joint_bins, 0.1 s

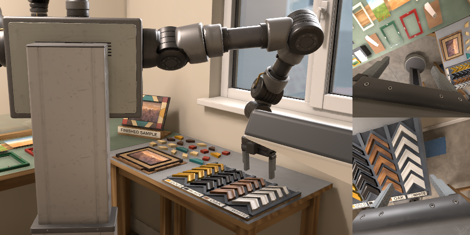R joints 44 107 -101 127 -32 -25 -30, 150 -573 117, 7 -10 -99, -80 -60 1, 95. L joints 134 15 -133 76 -74 48 142, 587 235 498, 0 0 -100, 0 -100 0, 110. Torso joints 855. Base. Camera -1146 -184 619, 97 -8 -23, -8 -100 2

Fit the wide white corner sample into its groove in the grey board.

done
